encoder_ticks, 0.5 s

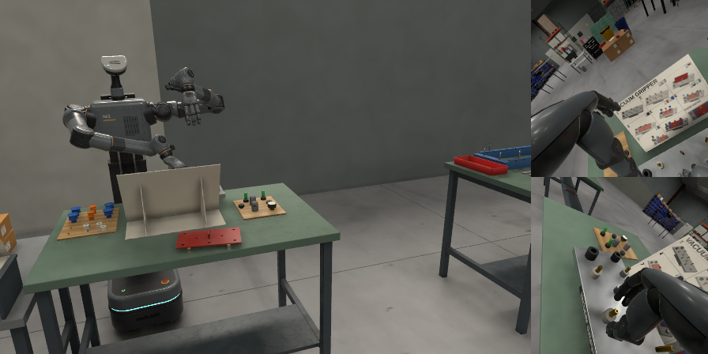R joints 81 10 -96 106 33 -67 90, 373 244 109, 0 1 -100, 78 63 1, 38, tips 17 19 124, 26 73 124, 6 74 125, -13 41 62. L joints 18 91 15 133 86 -88 48, 476 299 426, 0 0 -100, -100 0 0, 96, tips 17 13 122, 29 -106 123, 6 -107 125, -18 -107 121. Torso joints 705. Base. Camera 2308 20 692, -90 32 -29, 34 94 -4
2966,2167,956,3249,2425,1289,3069,38,17,19,124,26,73,124,6,74,125,-13,41,62,2250,3088,2224,3560,3028,1052,2595,96,17,13,122,29,-106,123,6,-107,125,-18,-107,121,705,0,0,2048

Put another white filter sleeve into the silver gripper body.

2941,2320,979,3385,2421,1157,3192,38,17,20,124,26,74,125,6,74,125,-13,40,67,2247,3086,2227,3561,3027,1051,2595,96,17,13,122,29,-106,123,6,-107,125,-18,-107,121,706,0,0,2048
